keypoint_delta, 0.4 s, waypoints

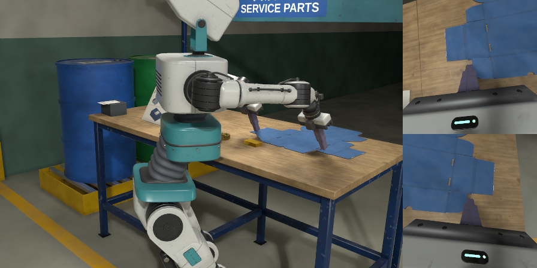R 518 495 1646, 42 86 28, 62 -5 -78, 0. L 274 495 1936, 34 87 36, 66 5 -75, 0. Base. Camera 542, 0 26 96, 100 -1 0

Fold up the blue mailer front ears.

R512525487490500509491502510 L487526516511500488506501495
